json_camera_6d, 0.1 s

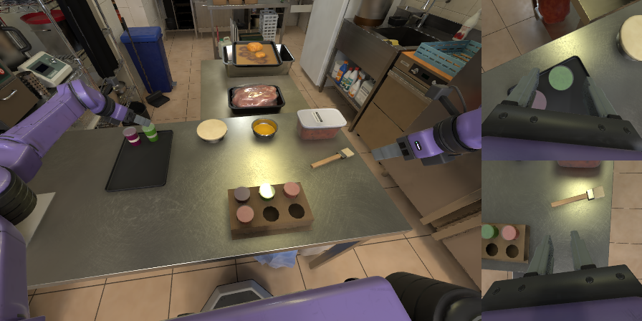R 361 -21 458, -17 18 97, 94 -26 21, 30. L -398 -161 718, 30 10 95, 87 38 -32, 70. Base. Head -10 51. Camera 575, 0 -63 -78
{"right": {"position": [0.361, -0.021, 0.458], "rotation": [-0.289, -0.949, 0.126, 0.942, -0.259, 0.212], "gripper": 0.030}, "left": {"position": [-0.398, -0.161, 0.718], "rotation": [0.394, -0.919, -0.027, 0.867, 0.381, -0.320], "gripper": 0.070}, "base": [0.000, 0.000, 0.000], "head": [-0.167, 0.886]}

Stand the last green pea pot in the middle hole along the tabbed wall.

{"right": {"position": [0.361, -0.021, 0.458], "rotation": [-0.289, -0.949, 0.125, 0.942, -0.259, 0.213], "gripper": 0.030}, "left": {"position": [-0.397, -0.161, 0.721], "rotation": [0.393, -0.919, -0.032, 0.868, 0.382, -0.318], "gripper": 0.070}, "base": [0.000, 0.000, 0.000], "head": [-0.166, 0.886]}
